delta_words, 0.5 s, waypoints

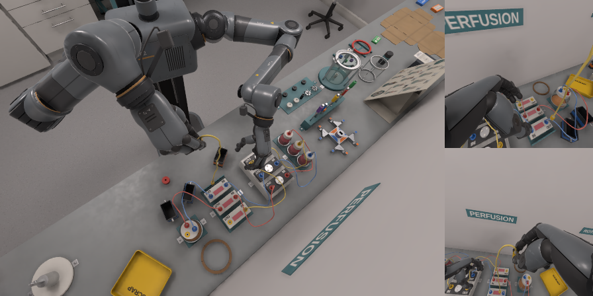R -35 408 196, 40 90 17, 38 1 -93, 0, tips 18 43 123, 25 63 127, 6 36 115, -14 43 56. L 116 689 263, -50 85 -19, -52 -12 84, 54, tips 17 -11 124, 27 -81 125, 6 -82 124, -13 -40 67. Base. Camera 1780, 5 92 40, 100 -6 0

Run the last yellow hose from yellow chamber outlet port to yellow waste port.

R right 0t509540475i497458477m500496497r500500500 L left 8 down 50 near 5 cw 4 tipright 6 close 21t500489500i499510500m500511500r500500500 B500500500
